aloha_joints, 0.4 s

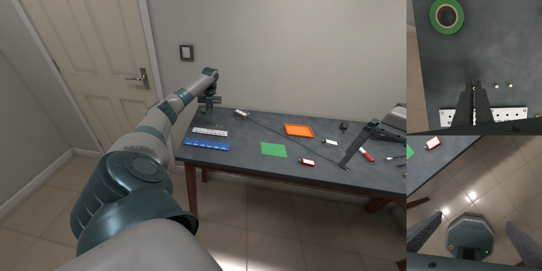R joints 110 11 -95 90 -70 89 -101, 574 40 251, 0 0 -100, 0 -100 0, 128. L joints 48 61 -23 60 59 -103 36, 568 729 38, 0 0 -100, 79 -62 1, 5. Torso joints 697. Camera 102 75 582, 42 64 -64, 84 -54 0
[0.839, 1.069, -0.408, 1.050, 1.032, -1.797, 0.623, 0.04, 1.920, 0.185, -1.652, 1.572, -1.230, 1.556, -1.771, 1.00, 0.697]

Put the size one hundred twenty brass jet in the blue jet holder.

[0.760, 1.107, -0.381, 1.209, 1.095, -1.823, 0.629, 0.00, 1.920, 0.186, -1.652, 1.573, -1.230, 1.556, -1.770, 1.00, 0.697]
